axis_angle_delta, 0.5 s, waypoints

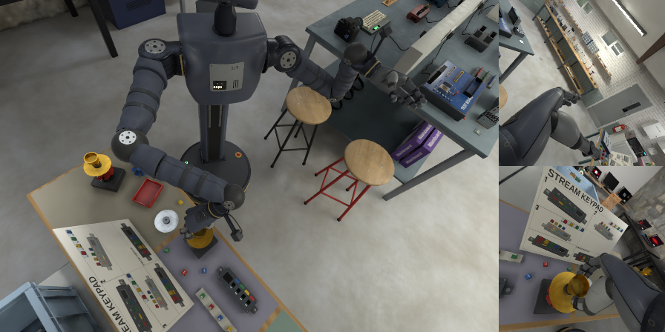R 599 -184 1018, 0 -1 -100, 12 -99 1, 40, tips 13 18 124, 25 74 125, 6 73 125, -10 43 56, -22 42 51. L 429 486 1369, 100 -8 -3, -8 -99 14, 96, tips 15 12 123, 21 -106 124, 4 -106 125, -13 -107 122, -28 -104 102. Base. Camera 791 -183 1847, -42 24 -87, 25 96 14

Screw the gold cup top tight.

right position: 0.2 0.0 0.0; rotation: -0.60 0.65 0.47 0.3; gripper: 5.2; thumb: 0.1 -0.5 0.0; index: 0.0 0.6 0.0; middle: 0.0 0.7 0.0; ring: 0.0 -0.3 0.5; little: 0.1 -0.2 0.5
left position: 0.0 -0.1 0.0
base: 0.0 0.0 0.0
